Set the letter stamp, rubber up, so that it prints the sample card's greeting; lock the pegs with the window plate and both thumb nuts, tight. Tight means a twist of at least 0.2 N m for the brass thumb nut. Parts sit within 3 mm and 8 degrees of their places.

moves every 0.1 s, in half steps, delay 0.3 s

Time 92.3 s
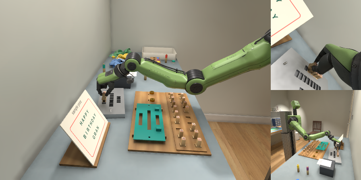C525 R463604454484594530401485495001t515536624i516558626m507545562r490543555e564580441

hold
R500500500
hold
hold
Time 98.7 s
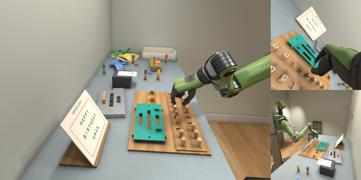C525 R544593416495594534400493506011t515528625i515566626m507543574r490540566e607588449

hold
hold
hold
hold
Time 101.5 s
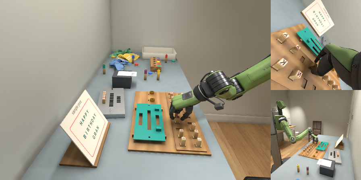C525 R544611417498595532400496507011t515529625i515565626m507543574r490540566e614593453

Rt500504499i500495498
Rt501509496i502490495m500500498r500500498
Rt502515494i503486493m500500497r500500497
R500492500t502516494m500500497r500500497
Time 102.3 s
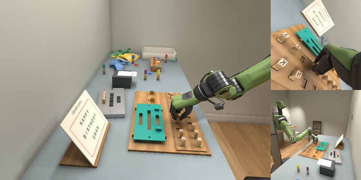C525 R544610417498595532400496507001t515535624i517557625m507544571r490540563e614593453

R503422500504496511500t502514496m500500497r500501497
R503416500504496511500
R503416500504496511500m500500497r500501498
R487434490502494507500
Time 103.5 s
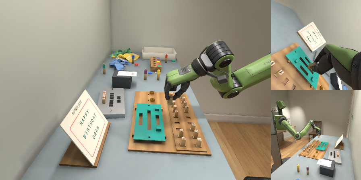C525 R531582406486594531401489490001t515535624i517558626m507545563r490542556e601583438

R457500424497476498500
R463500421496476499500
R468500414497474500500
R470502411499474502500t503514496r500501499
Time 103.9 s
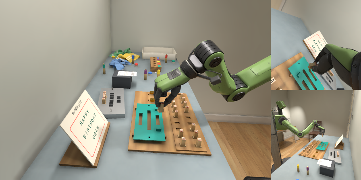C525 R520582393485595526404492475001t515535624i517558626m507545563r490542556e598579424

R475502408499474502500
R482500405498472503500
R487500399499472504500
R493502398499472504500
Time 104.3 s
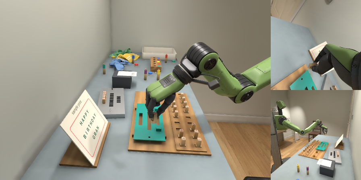C525 R513582375482596522410493458001t515535624i517558626m507545563r490543556e596573411

R498502398501472506500
R505500395501470508500
R509500393501470508500
R511500417501476508500
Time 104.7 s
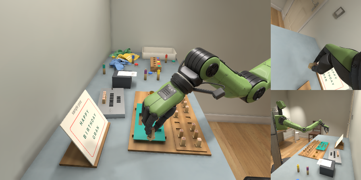C525 R510582355477596517420491441001t516535624i517558626m507545563r490543555e596565398

R506500456
hold
R501500498
hold
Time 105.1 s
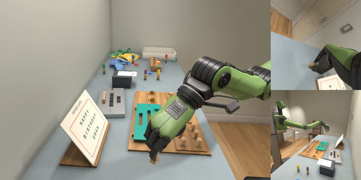C525 R511582335469594513434489426001t516535624i517558626m507545563r490543555e598557388

hold
R501500498 B501500497
B505500489
B511500477
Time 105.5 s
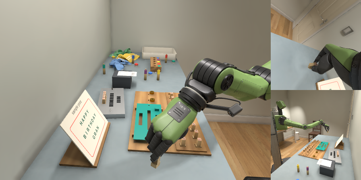C525 R511582333468594512435488425001t516535624i517558626m507545563r490543555e598557387

R496502502 B517500467
B522499460
B527499453
R499500502 B531499446
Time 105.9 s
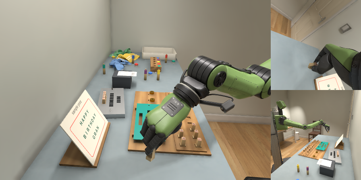C525 R506582341468594514432487428001t516535624i517558626m507545563r490543555e596557391

B533499440
B535499433
R500500503 B537499428
B538499425
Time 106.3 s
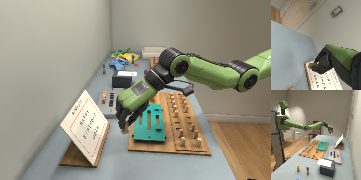C525 R489582368471594519421488440001t516535624i517558626m507545563r490543555e585557403

B537499425
B535499427
B532499431
B529499437
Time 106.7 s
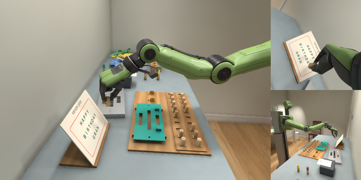C525 R472582409476594525410488459001t516535625i517558626m507545563r490543555e574557421

B526499445
R501498498 B522500454
B516500465
R502498497 B510500476
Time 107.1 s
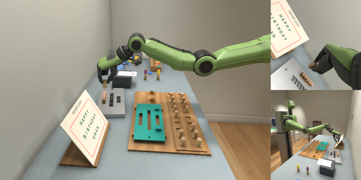C525 R466582449482594529403488478001t516535625i517558626m507545563r490543555e568557440

B505500487
R502498497
hold
hold
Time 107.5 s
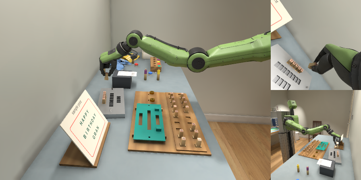C525 R465582470485594531401488488001t516535625i517558626m507545563r490543555e566557450

hold
R500500500 B500500500
hold
hold
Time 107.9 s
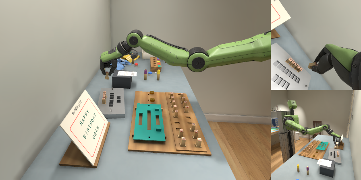C525 R465582470485594531401488489001t516535625i517558626m507545563r490543555e566557451

hold
hold
hold
hold
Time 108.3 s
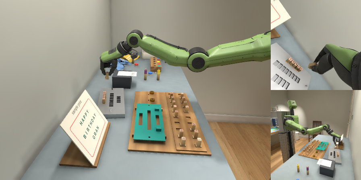C525 R465582470485594531401488489001t516535625i517558626m507545563r490543555e566557451

R500498497500500500500
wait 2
R500500500
hold
R500504503
R507524518501504498500
R514546534502506497500
R518558542502508497500
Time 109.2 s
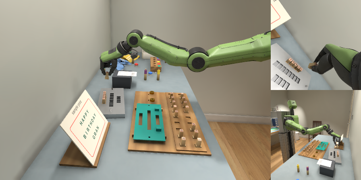C525 R465582470485594531401488489001t516535625i517558626m507545563r490543555e566557450

R517558541502508497500
R512558530500506497500
R508556516500504497500
R504548508
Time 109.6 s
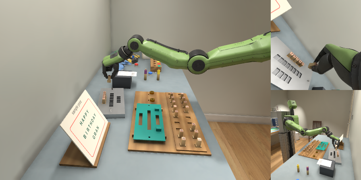C525 R468590476487594532401489492001t516535625i517558626m507545563r490543555e568561453

R502542504
R500534500
R501526498
R498512499
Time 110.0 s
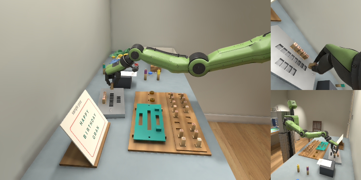C525 R470602480490594532401491495001t516535625i517558626m507545563r490543555e570564455

hold
hold
Rt503514494
hold
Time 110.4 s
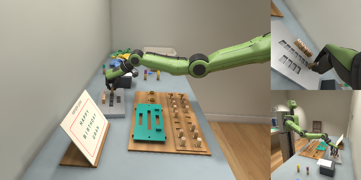C525 R470607480490594532401491495001t516535625i517558626m507545563r490543555e570565455

hold
hold
hold
R500502500
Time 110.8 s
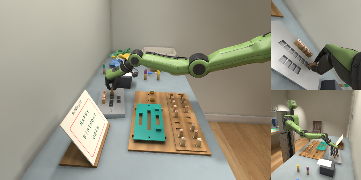C525 R470607480490594532401491495001t516535624i517558626m507545563r490543555e570565455

R502502501498502499500
R502504501
R500504500t501514496
R501504498
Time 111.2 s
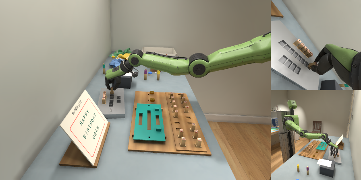C525 R470607480490594532401491495001t517535624i517558626m507545563r490543555e570565455

R503502500
R503504500
R500508500
R498512499500500500500
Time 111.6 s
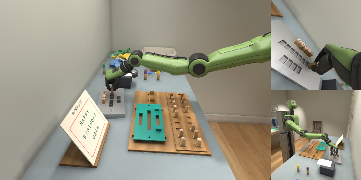C525 R470608481491594532400491496001t517535624i517558626m507545563r490543555e570565455

R498514499
R500514500
hold
hold
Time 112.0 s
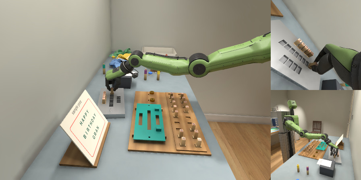C525 R470608480490594532401491496001t516536624i517558626m507545563r490543555e570565455

R500502500
R501494498
R501492498
hold
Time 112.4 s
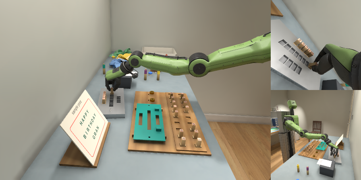C525 R470609481490594532401491496001t515536624i516558626m507545563r490543555e570564455

hold
hold
hold
hold
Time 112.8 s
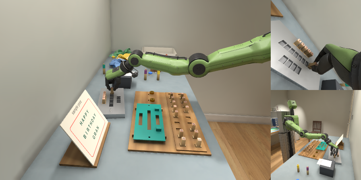C525 R470608480490594532400491496001t516535624i517558626m507545563r490543555e570565455

hold
R500500500502500507500
R502500501506498512500
R502502501
R500502500
R500504500
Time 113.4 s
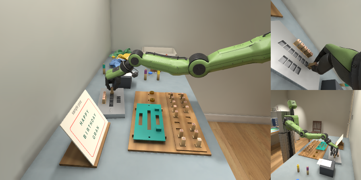C525 R470607481489594532401490496001t516535624i517558626m507545563r490543555e571566455

hold
R503504500
hold
R502504501
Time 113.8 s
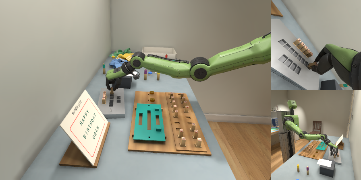C525 R470608481485593534401486495001t516535624i517558626m507545563r490543555e572570455

R500506500
R498508499
R497510498499500502500
hold
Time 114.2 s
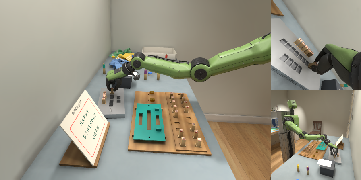C525 R470609481485593534401486495001t516535624i517558626m507545563r490543555e573570455

hold
hold
Rt501507498i501492498
Rt500501500i500499500
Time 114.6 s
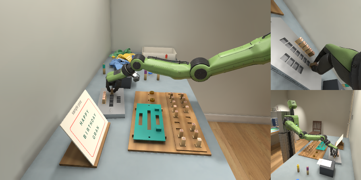C525 R470611481485593533401486495001t516535624i517558626m507545563r490543555e573570455

Rt500499500i500501500
R499498502t500497500i500502500
R499488502t500496499i499503499
R500474500t500495500i499506500m500500502r500499503
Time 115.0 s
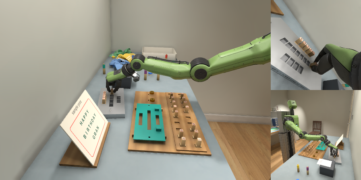C525 R470610481485593533401485495003t516534624i516559626m507545563r490543555e573570455

R501460498m500499505r500499505
R502448501501500498500m500499504r500499505
R502434501i500500499m499499507r500499505
R504430505500502500500r500499505
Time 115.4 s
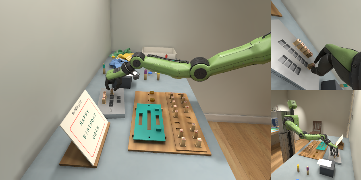C525 R469607481485593534401485495010t515530624i516564626m507545564r490542557e572570455

R524452528497512498500m500500505r500499504
R547482557492522491500i499500500r500499503
R559502571490528490500
R561500572489530491500
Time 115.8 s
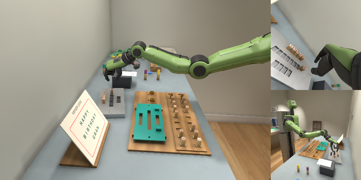C525 R470594482485593534401486496011t515528624i516565625m506543572r490541564e571567455

R563500566492532491500
R565498563492532491500
R568502563493530492500
R566500561495530494500
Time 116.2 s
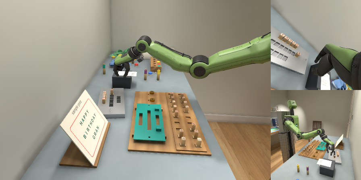C525 R483593496498596529402493518011t515528624i515566625m507543574r490540566e575570463

R569500558495532494500
R570498554495532494500
R569500551498530493500
R569500548499530494500
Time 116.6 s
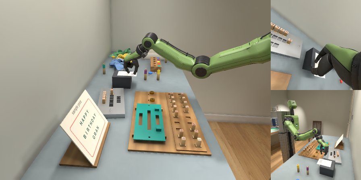C525 R497593508509597524408498539011t515528624i515566625m507543574r490540566e581572471

R570500547499532494500
R570500544501532496500
R569500541502530497500
R569500538502530497500
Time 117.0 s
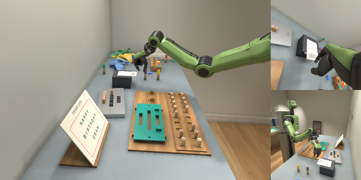C525 R512593518517597519419503559011t515528624i515566625m507543574r490540566e588575479

R568500537502532497500
R567500534504530498500
R566500528506530499500
R566500526506530499500
